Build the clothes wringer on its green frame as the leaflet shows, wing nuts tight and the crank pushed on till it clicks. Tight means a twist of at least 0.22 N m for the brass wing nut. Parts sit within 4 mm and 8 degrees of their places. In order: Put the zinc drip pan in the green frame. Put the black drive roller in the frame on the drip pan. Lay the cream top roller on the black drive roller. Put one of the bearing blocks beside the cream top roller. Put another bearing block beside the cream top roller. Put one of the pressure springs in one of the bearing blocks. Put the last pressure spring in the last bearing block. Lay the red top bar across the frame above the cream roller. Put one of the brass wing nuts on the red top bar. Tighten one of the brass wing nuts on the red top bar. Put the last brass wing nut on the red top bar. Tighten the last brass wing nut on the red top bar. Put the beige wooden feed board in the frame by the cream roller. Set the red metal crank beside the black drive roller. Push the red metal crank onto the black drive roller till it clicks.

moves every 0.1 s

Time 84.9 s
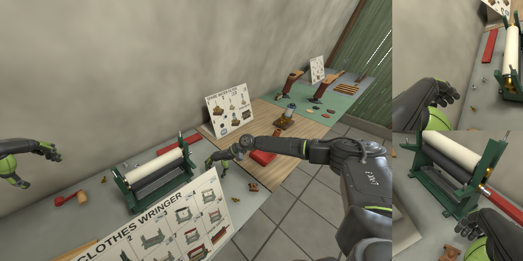C540 R521645348485594470409498540058t515510624i521583625m504584625r487584622l472586610e602569309 L391582304501600501486501401070t515496624i521411625m504411625r487410622l472409608e370550208 E486540

hold
L501498499
L502498499
hold
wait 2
R499510500500500501500
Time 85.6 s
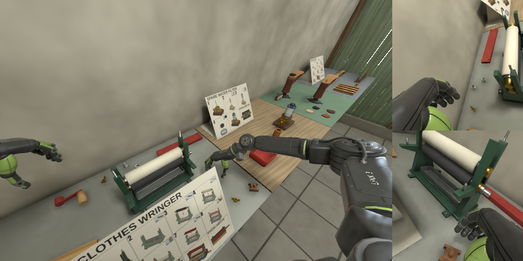C540 R521645348485594470409498540058t515510624i521583625m504584625r487584622l472586610e602569310 L391582305501600501486501401070t515496624i521411625m504411625r487410622l472409608e370549208 E486540

R497521501
R497525500499500501500
R499523500
R501519499
R501513499 L501498499
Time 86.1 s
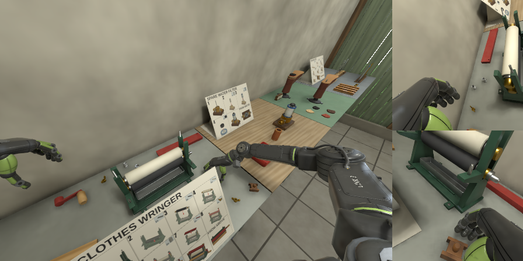C540 R520657349484594469409498541058t515510624i521583625m504584625r487584622l472586610e598577310 L391582304501600501486501401070t515496624i521411625m504411625r487410622l472409608e370549208 E486540

R501506499
R500501499
hold
hold
Rt500507500i500494500m500494500r500494500l500495500
Rt500513500i500488500m500488500r500488500l500489500
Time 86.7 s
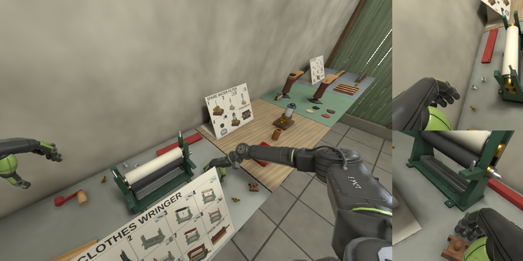C540 R520659349484594469409498541056t515511624i521582625m504582625r487582622l472585610e597578310 L391582305501600501486501401070t515496624i521411625m504411625r487410622l472409608e370549208 E486540

Rt500513500i500488500m500488500r500488500l500490500
Rt501505500i500498500m500499500r500495500
Rt502520495i500490498m500495498r500497500l500495500
Rt500503499i500498500m500498499
Rt501519494i500488497m500492498r500495500l500494500
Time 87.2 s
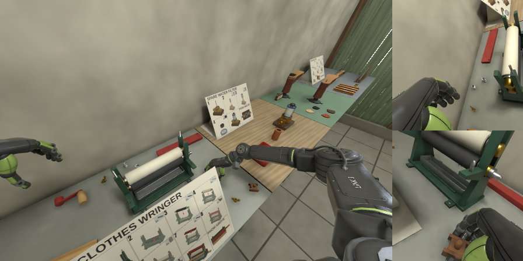C540 R520659349484594469409498541030t516526624i521571625m504572625r487572622l472572610e597578310 L391582305501600501486501401070t515496624i521411625m504411625r487410622l472409608e370549208 E486540

Rt503532487i499480494m501489497r501493498
Rt504535485i499479493r501493498
Rt503533487i499480495m501490498l500498500
Rt501530489i500481495m500491498r500496499
Rt500525491i500484496m500492498
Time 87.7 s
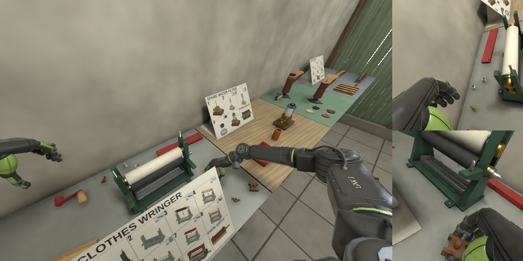C540 R520659349484594469409498541028t517527623i521570625m504570625r488569622l472568610e597578310 L391582305501600501486501401070t515496624i521411625m504411625r487410622l472409608e370549208 E486540

Rt499518495i500488497m500495499r500497499
R501497499t498511497i500492498m500497499r500498500
R501487500500501500500t498506499i500494499m500498500r500499500
R501474500500503500500t498504499i500496499m500499500e508483500
R502462501501508500500t499503500i500497500e514473498
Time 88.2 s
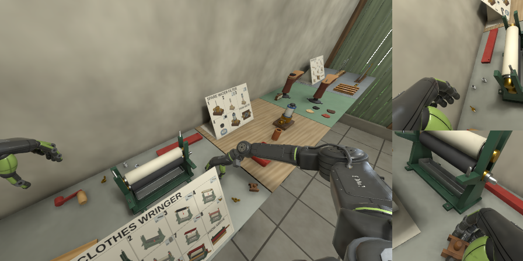C540 R520655349484594469409498542030t515525624i521570625m504570625r487569622l472567610e599574310 L391582305501600501486501401070t515496624i521411625m504411625r487410622l472409608e370549208 E486540

R504454502501514499500t499502500i500498500
R504453503501518499500t500505499
R503456504500519500500t500504499
R502459504500519500500t500505499i500497499m500498499l500498500
R501461504500520500500t500504500m500498500e509472494
